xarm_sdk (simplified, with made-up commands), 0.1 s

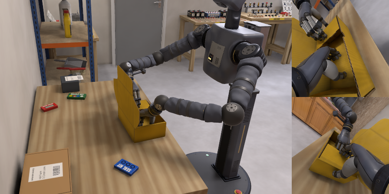R 545 -48 84, 0 29 -96, -2 96 29, 68, tips 15 5 124, 21 88 126, 4 88 126, -13 87 122, -27 86 110. L 535 98 17, 14 3 -99, -25 97 -1, 58, tips 13 -13 124, 20 -89 125, 4 -85 125, -13 -86 122, -27 -88 109. Base. Camera 928 1199 778, -30 -84 -45, -95 32 4
right.set_servo_cartesian([545.2, -48.3, 84.3, 162.9, 0.3, -179.0])
right.set_gripper_position(602)
right.move_thumb(15.3, 5.1, 124.4)
right.move_index(21.0, 87.8, 125.6)
right.move_middle(4.0, 88.5, 125.6)
right.move_ring(-12.7, 86.7, 121.7)
right.move_little(-26.8, 85.6, 110.2)
left.set_servo_cartesian([534.9, 98.1, 17.4, -179.4, 8.4, -165.3])
left.set_gripper_position(518)
left.move_thumb(12.7, -13.5, 124.0)
left.move_index(20.4, -89.1, 125.2)
left.move_middle(4.3, -84.7, 125.2)
left.move_ring(-12.8, -85.8, 121.8)
left.move_little(-27.4, -87.7, 109.4)
base.move(0.0, 0.0, 0.0)

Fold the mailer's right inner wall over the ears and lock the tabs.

right.set_servo_cartesian([547.5, -45.5, 72.4, 171.6, -0.1, -179.0])
right.set_gripper_position(505)
right.move_thumb(15.2, 13.7, 124.4)
right.move_index(21.0, 84.9, 125.7)
right.move_middle(4.0, 85.8, 125.5)
right.move_ring(-12.7, 82.1, 121.7)
right.move_little(-27.5, 84.3, 108.9)
left.set_servo_cartesian([533.7, 104.4, -0.4, -180.2, 7.7, -165.4])
left.set_gripper_position(530)
left.move_thumb(14.9, -9.5, 124.7)
left.move_index(20.8, -84.7, 125.7)
left.move_middle(4.3, -84.2, 125.2)
left.move_ring(-12.7, -86.0, 121.8)
left.move_little(-27.4, -88.2, 109.6)
